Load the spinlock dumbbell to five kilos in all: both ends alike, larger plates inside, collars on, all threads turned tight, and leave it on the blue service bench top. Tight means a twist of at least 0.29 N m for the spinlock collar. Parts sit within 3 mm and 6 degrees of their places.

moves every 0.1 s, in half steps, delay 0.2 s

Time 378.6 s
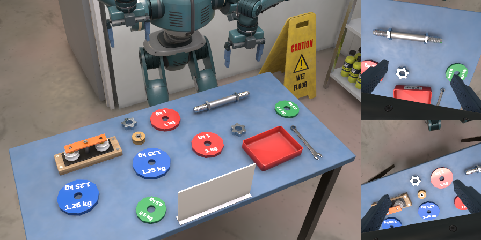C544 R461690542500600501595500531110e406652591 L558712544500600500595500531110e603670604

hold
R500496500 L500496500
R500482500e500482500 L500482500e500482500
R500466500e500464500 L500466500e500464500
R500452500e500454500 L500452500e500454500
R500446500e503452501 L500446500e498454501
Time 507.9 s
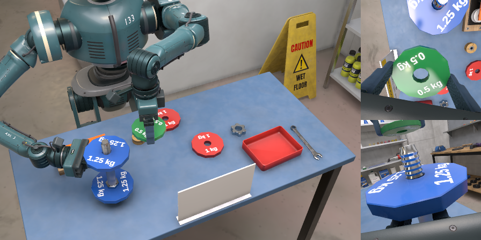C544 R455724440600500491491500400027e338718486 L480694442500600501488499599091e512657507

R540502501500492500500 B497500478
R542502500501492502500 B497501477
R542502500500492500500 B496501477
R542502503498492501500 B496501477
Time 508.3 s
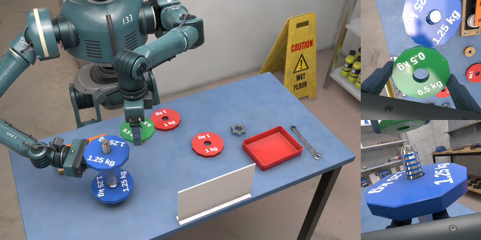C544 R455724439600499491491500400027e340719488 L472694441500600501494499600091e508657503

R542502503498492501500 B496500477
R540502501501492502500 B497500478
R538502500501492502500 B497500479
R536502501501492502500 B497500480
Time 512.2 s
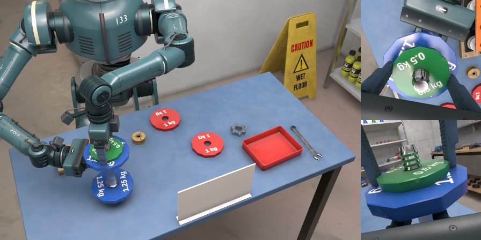C544 R455724439600500490490500400027e344721494 L451714440500600499502501600091e503666495

hold
hold
L502500499
L502490499
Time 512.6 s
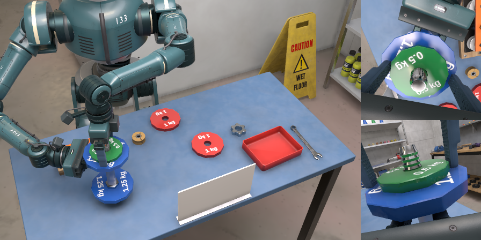C544 R455724439599500490490500401027e344721494 L451714441500600500502500600103e503666495

L502476499
L502462503502498499500
L513460511500494500500
L530470519500486500500
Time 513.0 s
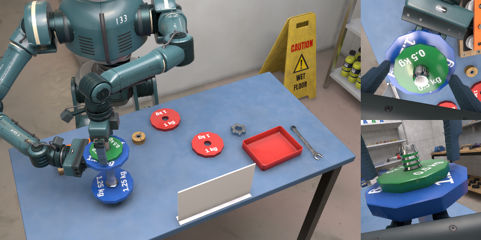C544 R454724440599499490490500401027e344721495 L451709441501600500501500600103e502664495

L549488531500478500470
L565510545501470502500
L576526552501466502500
L583536555502462499500
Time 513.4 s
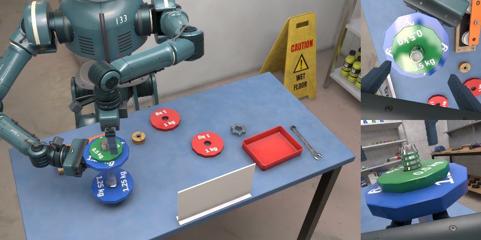C544 R454724440600499490490500400027e344721494 L461706447500600500486500599091e515662498

L584538557502462499500
L584538557502462499500
L585538558502460499500
L585538558500460500500
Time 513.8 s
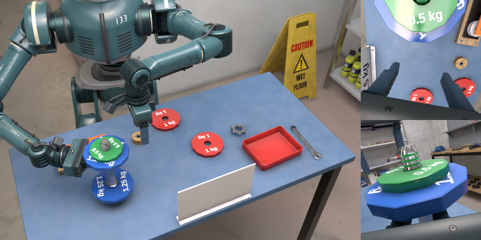C544 R454724440600499490490500400027e344721494 L479714459500600500459500591073e536666507

L584538557500462500500e574512567
L584538557503462501500
L584536557503462501500
L584536557502462499500
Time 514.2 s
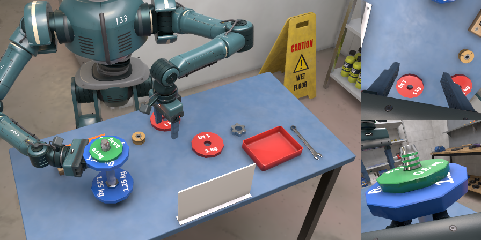C544 R455724440600499490490500400027e344721494 L495721469500600500437500578073e549668518

L584536557502462499500
L584538557500462500500
L584536557500462500500
L584536557502462499500
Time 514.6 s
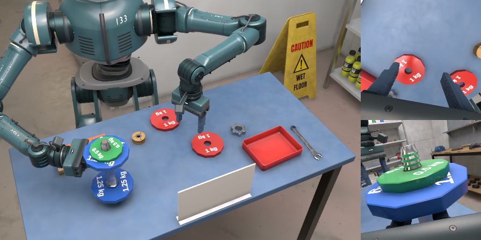C544 R454724440600499490490500400027e344721494 L515730483500600500416500554073e564675540

L583536555502462499500
L583538555499462498500
L584538557499462498500
L584536557502462499500
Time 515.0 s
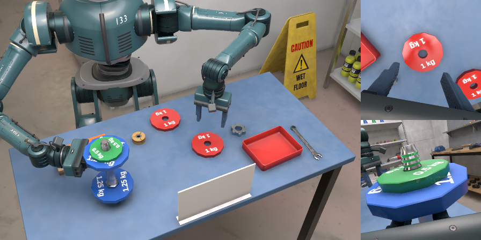C544 R454724440600499490490500400027e344721494 L534738495500600500404500527073e570680560

L579538553502464499500
L569542547500468500500
L553546538500476500500
L539546525499484498500
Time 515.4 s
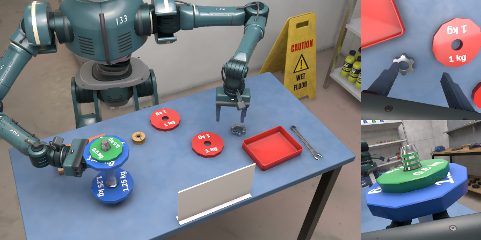C544 R455724440600499490490500400027e344721494 L550747506500600500400500501073e570683577

L522540513499490498500
L509532506
L501520502
hold
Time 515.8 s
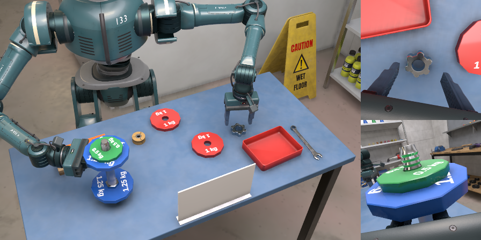C544 R455724440600499490490500400027e344721494 L556755509500600500400500493073e570684581

L499502498
hold
hold
hold
hold
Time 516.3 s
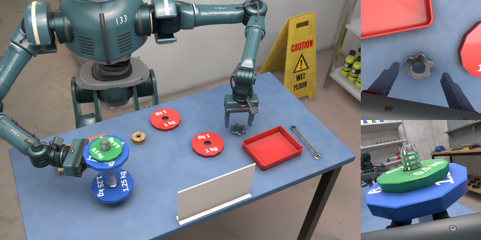C544 R454724440600499490490500400027e344721494 L556757509500600500400500493073e570684581

hold
L499500498
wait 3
L502506503500498500500
L503512505500496500500
L506524506502496499500
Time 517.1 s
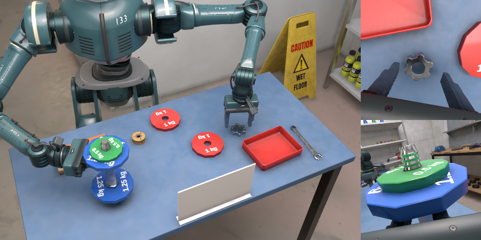C544 R455724440600499490490500400027e344721494 L556757509500600500400500492073e570684581

L506534506502496499500
L502532503
L501524502
L500514500
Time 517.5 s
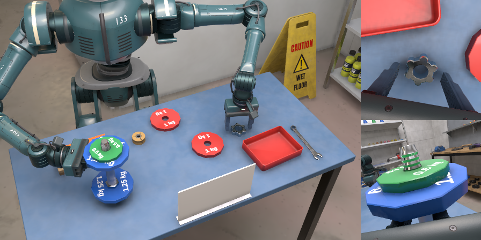C544 R455724440600500490490500400027e344721494 L557763510501600501401501490073e570684580

L500506500498500501460
L500500500498500501460
L500498500500500500461
hold
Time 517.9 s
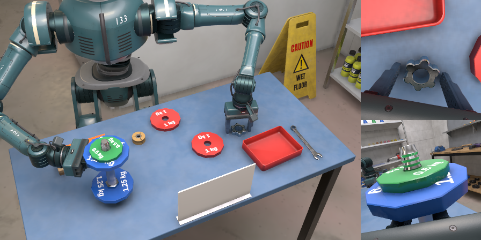C544 R455724440600500490490500400027e344721494 L557765510500600500401500490061e570684579

L500500500
hold
L500498500
L500492500
L499480498
